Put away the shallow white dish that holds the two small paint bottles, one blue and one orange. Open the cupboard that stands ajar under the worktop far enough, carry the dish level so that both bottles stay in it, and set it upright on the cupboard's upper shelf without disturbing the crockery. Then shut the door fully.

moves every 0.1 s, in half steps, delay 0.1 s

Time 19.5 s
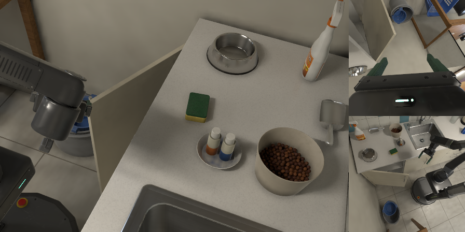C549 R442681417483560579404471502110e385581384

hold
R500502503499498498500
R499506506496494495500
R500512513493488488500
R500516520489482483500
R500520523488480481500
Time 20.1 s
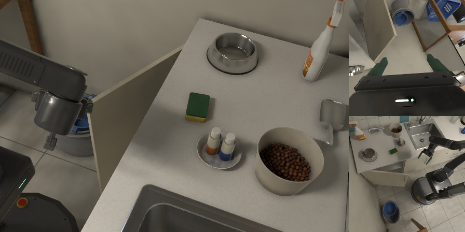C549 R442683420482565574402478495110e385580385

R501522524486478478500
R501522524485476477500
R502522526486476478497
R502522526486476478500
R502522526485476477500
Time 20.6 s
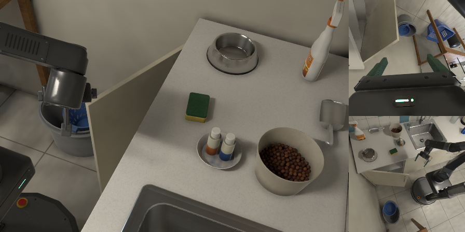C549 R443690427481578560403496474109e385580387

R502522526486476475500
R502522526487476477500
R504524525486476478500
R504524525485476477500
R503522523485476477500
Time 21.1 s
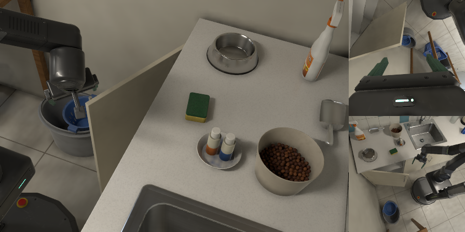C549 R444697434488589544413512452107e385581389

R503520523486476478500
R504522525486476478500
R505522526486476478497
R505520526487476477500
R507520525486476475496
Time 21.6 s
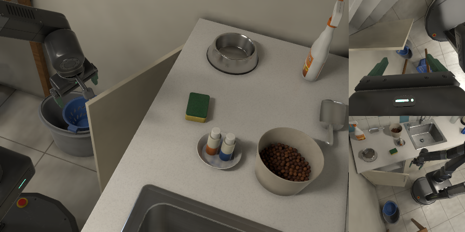C549 R445703442499596530431520431107e387581394

R505520524485478477500
R505520526486478478500
R505520526487476477500
R507520525487474477500
R507518525486476478500
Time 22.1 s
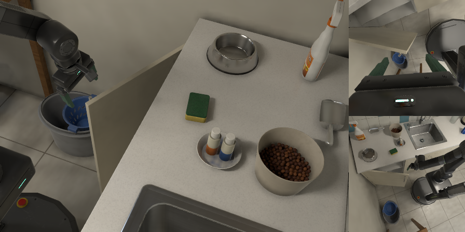C549 R447708449515597517453522414103e389582401

R505518526485476477497
R505520526486476475497
R508518527487476477500
R508518527486476478500
R506518528487476477500
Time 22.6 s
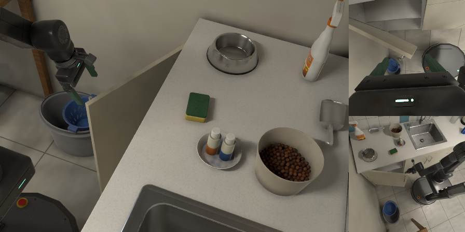C549 R449714457532594509479516404100e392585413

R506516528487476477500
R507516525486474478500
R508520527486474478500
R511524527487476477500
R517534525491480482500
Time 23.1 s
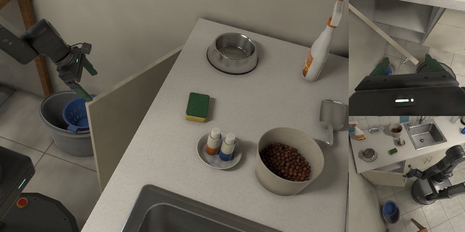C549 R451720465550586506504504400100e397590425

R522548519493486488500
R527556512497492492500
R529558505499496496500
R526550501
R521540501500498500500
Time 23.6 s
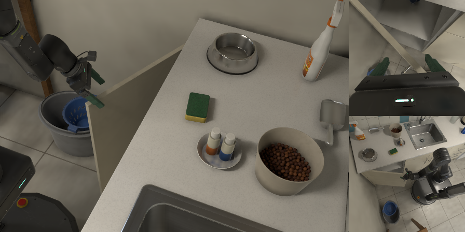C549 R458734468556583506511500401100e411601437

R511526501
R504510499
hold
hold
hold
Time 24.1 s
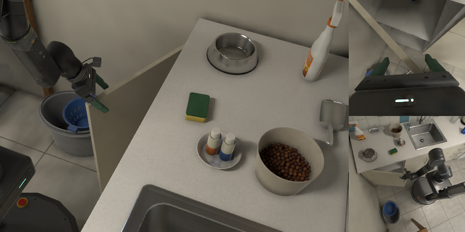C549 R459738469555583506512500401100e414603439

hold
hold
R499498498
hold
R500498497
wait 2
R489498509500498500487
R480498520500496500468
R470498530500496500500
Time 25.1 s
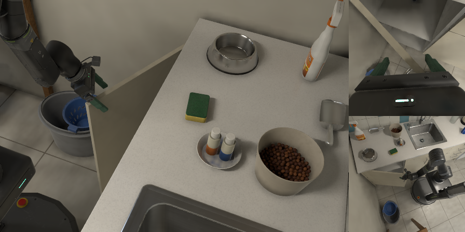C549 R457737471555583507513500401097e412603440

R465498537500494500460
R461498548500492500479
R459498549500492500490
R454498558502490499500
R450498566502490499493
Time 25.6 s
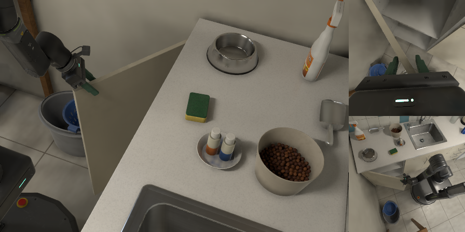C549 R446737484555583511521500402047e403604447

R447500576500488500500
R449500582500488500494
R452498582501488502500
R458500583501488502500
R462500585500488500500
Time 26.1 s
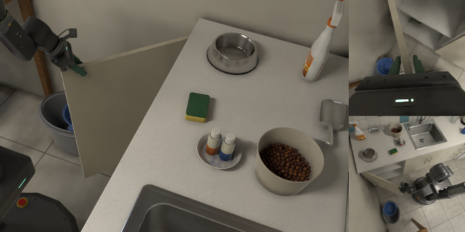C549 R433737507553583517531500405034e390608456

R464498585500488500500
R471498577500488500500
R479498571500490500506
R484498565502492499500
R487498558503492500508
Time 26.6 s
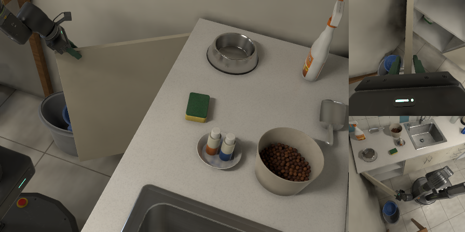C549 R426737528551583522541499409034e383615463

R490498546501492502500
R494498532
R499498516
R501498504
hold
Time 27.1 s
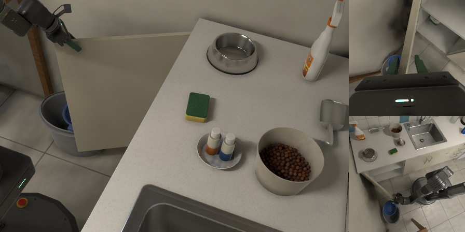C549 R424737536550583524544500410042e382617466

hold
hold
hold
R502498496
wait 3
R499482496500498500520
R496462495
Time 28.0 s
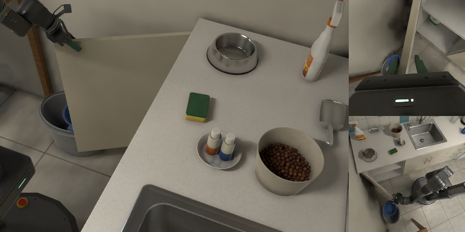C549 R424736536550583524544500410042e382616465

R494436492
R497418490500500500518
R517410479494496499500
R540412470490492500496
R561422461486490501500
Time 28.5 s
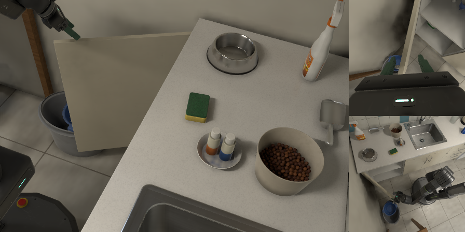C549 R427715532549584523547497412060e382604452

R574436456483488501496
R582452450483486501500
R584462446484484502500
R587476439482482503500
R586488434481482502495
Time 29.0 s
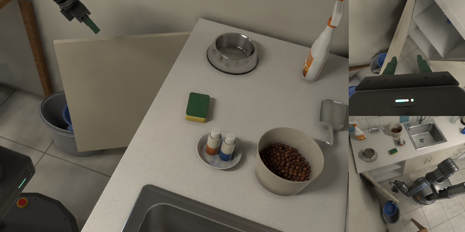C549 R449702518544588516560485421056e391597441

R583494431484480502500
R580496426487480503497
R577498423487480503500
R576498422487478503500
R572500420488478501500
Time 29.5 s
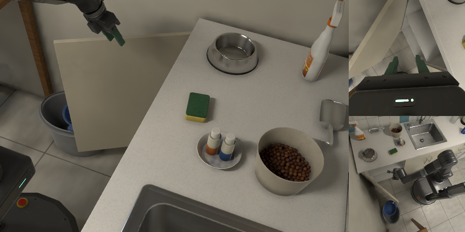C549 R471702498539591513575477437048e401595432

R568500418488478501495
R566498415488476501500
R563498411490476500497
R559500409492476499500
R556500409493476498497
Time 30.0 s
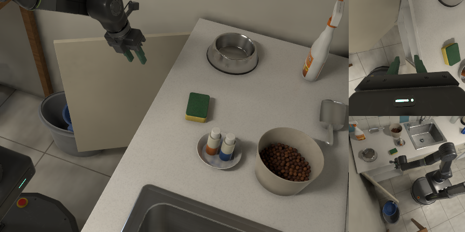C549 R489702474535593513587473458040e409593423

R552498407493476498500
R548498405492476496497
R546498402492476493500
R542498400492476493497
R536496399492476493500
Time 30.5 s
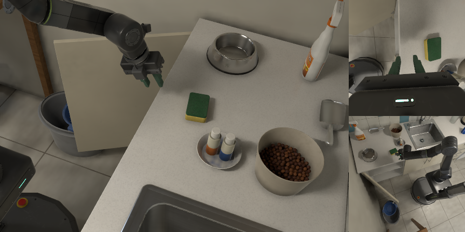C549 R502702448536592515593467481031e414591412

R532498397493474490497
R531498396491474489500
R527498394491476489497
R523498395490476487500
R517498394489476486497
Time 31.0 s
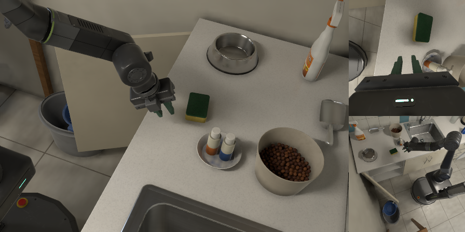C549 R511702420540590518591458506025e417589400

R513496392489478486500
R514496396488478484500
R536500422487482487500
R556504452490486490500
R556506485
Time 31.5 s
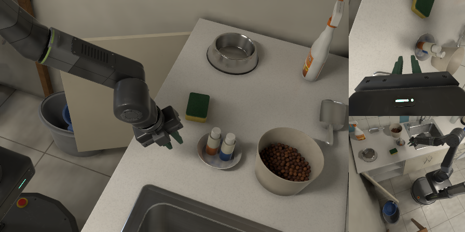C549 R519702397548586517582449527022e421590392

R541504501
R520500507499500498500
hold
hold
hold
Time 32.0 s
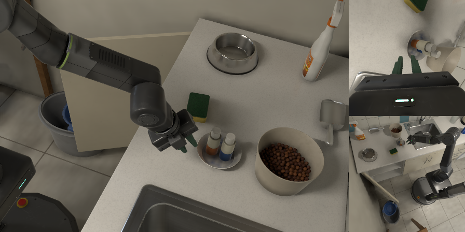C549 R525703397549586517581449528022e426592392

hold
hold
R496498501
R493498500
hold
R497498500
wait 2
R507510502
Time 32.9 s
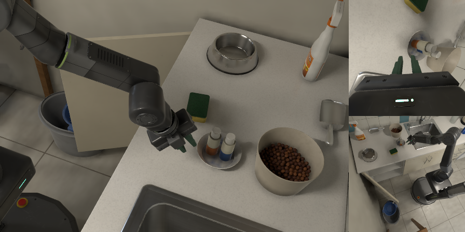C549 R525703398549586517581449528022e425592392

R516522505
R523534507
R526538508
R522534509
R515528506
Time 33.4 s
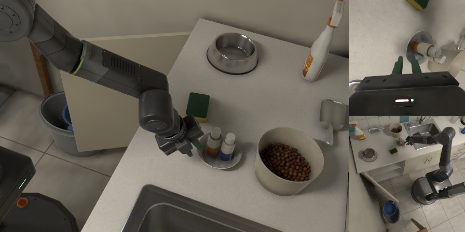C549 R531712400548586517581449528022e434598394

R514522505
R512522503
R511522504
R508520504
R504510502
